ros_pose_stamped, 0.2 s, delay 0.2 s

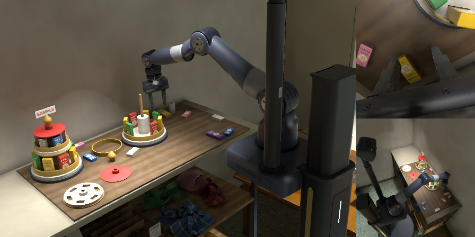R 689 120 106, 1 -8 -100, 22 97 -7, 50. Base. Camera -925 1080 890, 76 -50 -42, -57 -82 -6
pose: {position: {x: 0.6886, y: 0.1197, z: 0.1062}, orientation: {x: 0.109, y: 0.993, z: -0.038, w: 0.008}}
gripper: {position: 0.0501}
base: {forward: 0.0000, left: 0.0000, turn_left: 0.000}

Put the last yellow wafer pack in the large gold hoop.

pose: {position: {x: 0.7293, y: 0.0619, z: 0.0575}, orientation: {x: -0.001, y: 1.000, z: 0.001, w: 0.001}}
base: {forward: 0.0000, left: -0.0002, turn_left: 0.000}
